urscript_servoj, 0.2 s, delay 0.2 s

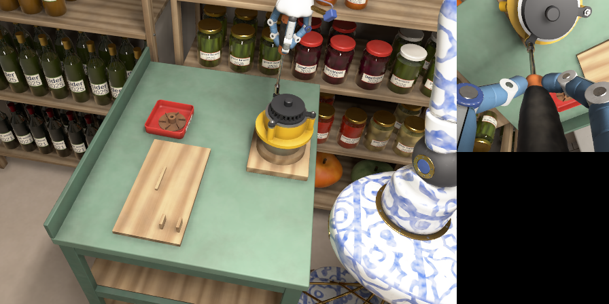R joints 54 14 12 92 1 72 -74, 392 -297 321, 7 2 -100, 85 52 7, 18, tips 0 -14 145, 17 9 145, -16 9 145. Torso joints 586. Base. Camera 386 595 879, 10 -67 -73, -98 -18 3
servoj([0.9351, 0.2437, 0.2048, 1.6075, 0.0137, 1.2567, -1.2855])
rq_move(222)
set_thumb([0.000, -0.014, 0.145])
set_index([0.017, 0.009, 0.145])
set_middle([-0.016, 0.009, 0.145])
set_torso([0.586])
set_base([0.000, 0.000, 0.0000])

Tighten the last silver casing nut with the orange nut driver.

servoj([0.8070, 0.2069, 0.0847, 1.6565, -0.0025, 1.1999, -0.3554])
rq_move(249)
set_thumb([0.001, -0.009, 0.143])
set_index([-0.010, 0.004, 0.130])
set_middle([0.011, 0.002, 0.130])
set_base([0.000, 0.000, -0.0001])
